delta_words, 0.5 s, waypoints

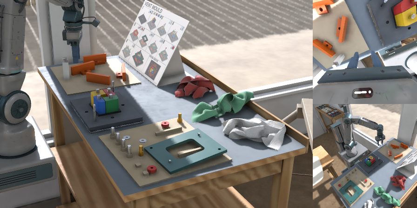R -316 672 1844, 0 100 0, 2 0 -100, 38. Base. Camera 1674, 0 43 90, 100 0 0

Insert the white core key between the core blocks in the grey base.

R left 70 down 2 away 137 ccw 4 tipleft 1 B500500500
